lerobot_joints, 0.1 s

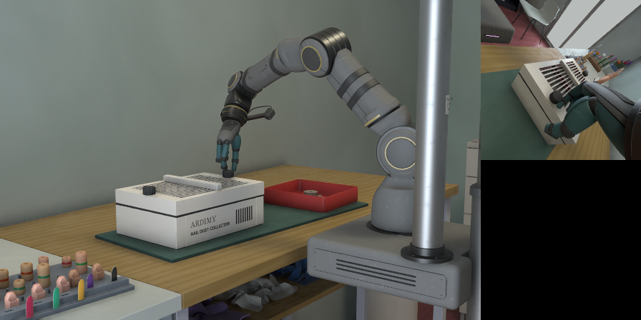R joints -16 36 -33 81 51 90 -127, 487 49 124, 0 0 -100, -22 98 0, 22, tips 12 12 104, 14 57 104, 6 37 62. Torso joints 457. Base. Camera -518 1225 385, 63 -76 -15, -77 -64 -1
{"j1.pos": -16.4, "j2.pos": 35.6, "j3.pos": -32.6, "j4.pos": 81.3, "j5.pos": 50.7, "j6.pos": 90.1, "j7.pos": -126.8, "grip.pos": 28, "thumb_x.pos": 12.2, "thumb_y.pos": 12.0, "thumb_z.pos": 104.2, "index_x.pos": 13.6, "index_y.pos": 57.4, "index_z.pos": 103.9, "middle_x.pos": 5.5, "middle_y.pos": 36.7, "middle_z.pos": 62.0, "t1.pos": 456.6, "forward.pos": 0.0, "left.pos": 0.0, "turn_left.pos": 0.0}

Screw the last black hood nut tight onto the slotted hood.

{"j1.pos": -15.6, "j2.pos": 35.6, "j3.pos": -32.7, "j4.pos": 81.4, "j5.pos": 50.4, "j6.pos": 90.5, "j7.pos": -127.6, "grip.pos": 30, "thumb_x.pos": 12.3, "thumb_y.pos": 11.9, "thumb_z.pos": 104.2, "index_x.pos": 13.6, "index_y.pos": 61.4, "index_z.pos": 104.9, "middle_x.pos": 5.5, "middle_y.pos": 36.7, "middle_z.pos": 62.1, "t1.pos": 456.6, "forward.pos": -0.1, "left.pos": 0.1, "turn_left.pos": 0.0}
